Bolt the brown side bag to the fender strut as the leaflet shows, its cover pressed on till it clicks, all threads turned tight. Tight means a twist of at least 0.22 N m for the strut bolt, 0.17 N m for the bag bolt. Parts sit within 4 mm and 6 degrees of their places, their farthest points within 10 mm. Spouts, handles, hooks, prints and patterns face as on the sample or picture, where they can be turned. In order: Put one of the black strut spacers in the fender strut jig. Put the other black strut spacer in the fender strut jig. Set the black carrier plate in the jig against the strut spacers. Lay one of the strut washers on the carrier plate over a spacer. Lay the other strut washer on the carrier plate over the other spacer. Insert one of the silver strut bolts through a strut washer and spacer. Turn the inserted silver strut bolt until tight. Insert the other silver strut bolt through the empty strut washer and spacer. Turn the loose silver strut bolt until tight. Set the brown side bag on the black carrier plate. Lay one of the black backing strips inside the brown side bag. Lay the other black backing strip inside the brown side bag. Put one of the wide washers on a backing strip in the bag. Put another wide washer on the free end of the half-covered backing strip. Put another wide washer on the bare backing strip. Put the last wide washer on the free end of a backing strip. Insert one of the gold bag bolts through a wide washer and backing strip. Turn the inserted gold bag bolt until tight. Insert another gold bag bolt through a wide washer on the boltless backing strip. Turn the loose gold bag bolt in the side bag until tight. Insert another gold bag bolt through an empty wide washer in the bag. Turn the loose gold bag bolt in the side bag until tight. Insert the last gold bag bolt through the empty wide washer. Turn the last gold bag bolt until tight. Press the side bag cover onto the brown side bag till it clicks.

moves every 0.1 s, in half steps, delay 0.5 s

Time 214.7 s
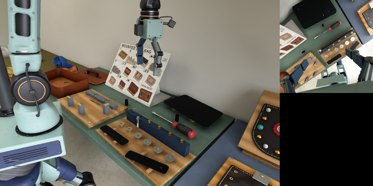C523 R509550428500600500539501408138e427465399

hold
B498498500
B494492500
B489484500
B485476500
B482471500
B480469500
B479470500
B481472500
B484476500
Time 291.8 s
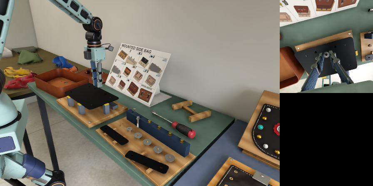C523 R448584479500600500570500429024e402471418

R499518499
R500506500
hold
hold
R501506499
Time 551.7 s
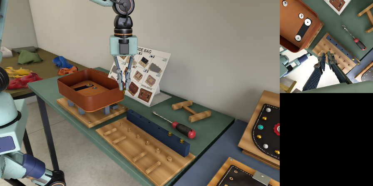C523 R484564425500600500599500517009e403469402

R433502537501464501500
R434510536500462503500
R438522532500462503500
R454540525500466503500
R472552514501468501500
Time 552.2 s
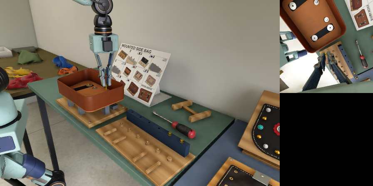C523 R465564435499600499586501550009e389466403

R487562507501468501500
R497562503500470500500
R500552500500482500500
R500538500
R499520499
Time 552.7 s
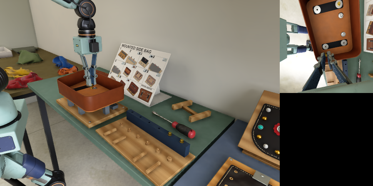C523 R450568443499600499567501575009e380465403

hold
hold
hold
hold
R501504501
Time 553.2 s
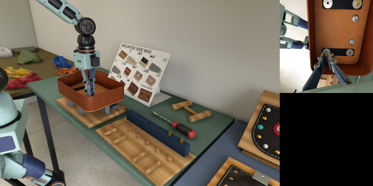C523 R447583444498600499547502588009e387465405

R501508501500500503500
R501510501
R501508499501500501500
R500508500
R500510500
R500508500
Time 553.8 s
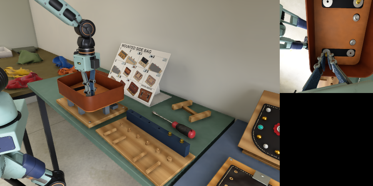C523 R447585444498600499548502588009e387466405

R500506500
R500504500
R500498500
hold
hold
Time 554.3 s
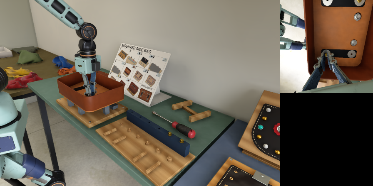C523 R447588444497600500547502588009e390466405

hold
hold
hold
R500502500
hold
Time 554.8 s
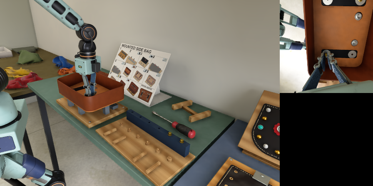C523 R447588444497600500547502588009e390466405

R500504500
hold
R500504500
R500504500
R500500500
hold
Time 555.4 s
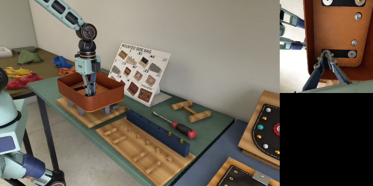C523 R447588444497600500547502588009e390466405

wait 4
R500500500500516497506
R500500500501536496500
R500500500501564496500
R501500501500590497500
R501500501500600500500
R501500501500604500500
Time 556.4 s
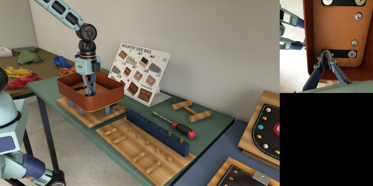C523 R447588444497600500549502587010e390466405

R501500501500606500500
R501500501500608500500
R501500501501606501500
R501500501503606500500
R501500501500606500500
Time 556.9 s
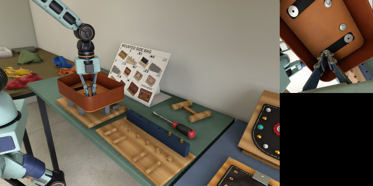C523 R447588444500600500595500532010e389466405

R501500501500604500500
R501500501500604500500
R501500501500606500500
R501500501500604500500
R501500501501606499500
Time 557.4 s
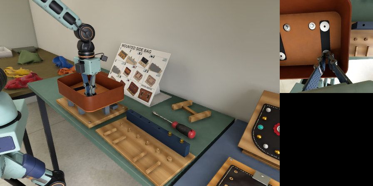C523 R447588444499600501578501437010e388466406

R501500501501606499500
R501500501500606500500
R501500501500606500500
R501500501500604500500
R501500501501604499500
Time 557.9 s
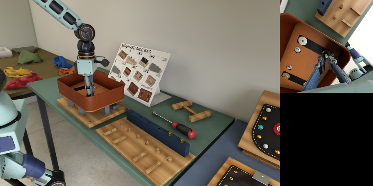C523 R447589444499600500492500400010e388466406

R501500501501598499500
R501500501500562500500
hold
hold
R501500501501500499500
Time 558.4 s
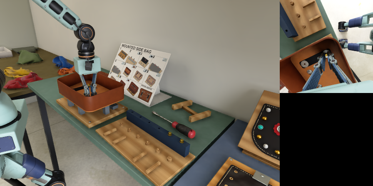C523 R447589444499600500412500453010e388466407

hold
hold
R501500501500498500510
hold
hold
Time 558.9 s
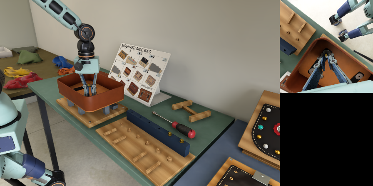C523 R447589444500600500401500488010e388466407

hold
R500500500500492500500
R500500500500454500500
R500502500500412500500
R499502499500392500500
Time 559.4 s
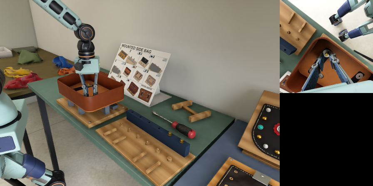C523 R447589445500600501401500488020e388466407

R499500499500388500500
R500500500500388500500
R500500500500390500500
R500500500500388500500
R500500500500390500500
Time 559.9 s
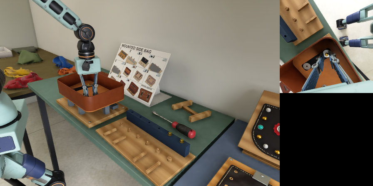C523 R447589445500600501410500456020e388466407

R500500500500390500500
R500500500499388499500
R500500500499388499500
R500500500500390500500
R500500500500390500500
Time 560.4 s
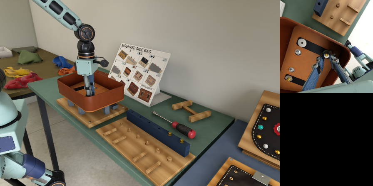C523 R447589444500600501504501400020e388466406

R500500500500388500500
R499500501500388500500
R500502500500390500500
R500500500499390499500
R500500500499390499500
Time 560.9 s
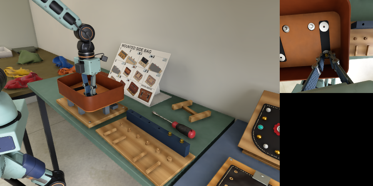C523 R447589444500600500588500452020e388466406

R500500500500388500500
R500500500500396500500
R500500500500434500500
hold
hold
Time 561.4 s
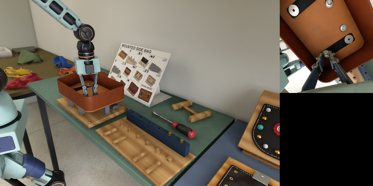C523 R447589445500600500590500543020e389466406

hold
R500500500500500500488
hold
hold
hold
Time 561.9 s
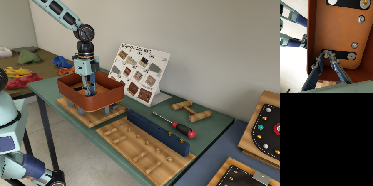C523 R447589445500600501540499592020e389466405

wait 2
R501500501500526500497
R501500501500570500500
R501500501500600500500
R501500501501610499500
R501500501501612499500
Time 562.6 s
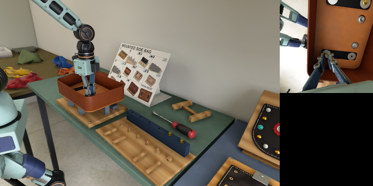C523 R447589444500600500540500592010e389466405

R501500501500612500500
R501500501501612501500
R501500501503612500500
R501500501501610499500
R501500501500610500500
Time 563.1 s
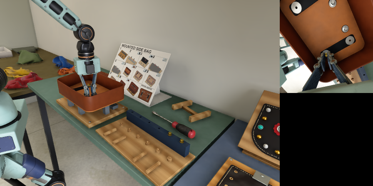C523 R447589444500600500587500549010e389466406

R501500501500610500500
R501500501503612500500
R501500501503610500500
R501500501500612500500
R501500501500610500500
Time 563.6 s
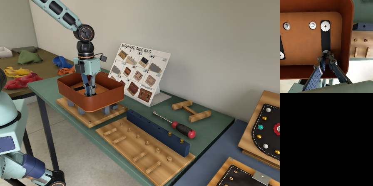C523 R447589444500600500580500440010e388466406

R501500501501610499500
R501500501501612499500
R501500501501612501500
R501500501501612501500
R501500501501610499500
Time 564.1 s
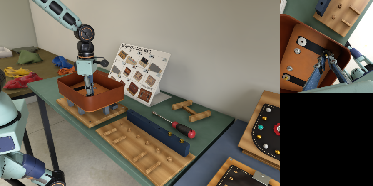C523 R447589444500600500498500400010e388466407

R501500501501586499500
R501500501500540500500
R501500501500512500500
hold
hold
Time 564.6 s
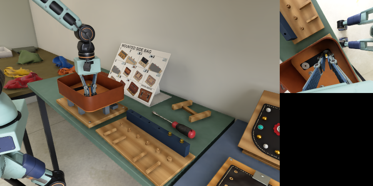C523 R447589444500600500408500461010e388466407

R501500501501498499510
hold
R500500500500498500500
hold
R500500500500474500500
